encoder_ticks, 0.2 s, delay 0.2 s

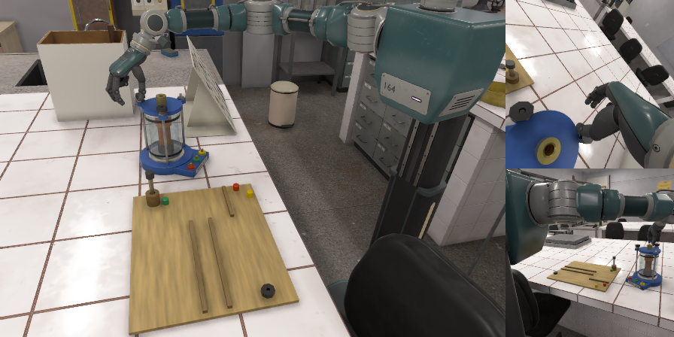R joints 77 72 -77 65 98 -53 -20, 597 -520 223, -1 0 -100, 99 14 -1, 43, tips 21 17 125, 24 74 125, 6 75 125, -10 40 66, -22 39 59. Torso joints 814. Base. Camera 785 510 644, -43 -72 -55, -87 49 4
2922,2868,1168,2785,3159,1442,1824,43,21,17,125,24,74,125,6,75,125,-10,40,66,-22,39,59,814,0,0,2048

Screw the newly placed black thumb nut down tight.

2920,2847,1186,2706,3187,1424,1752,36,12,22,124,24,74,125,6,76,125,-10,40,66,-21,39,59,814,0,0,2048
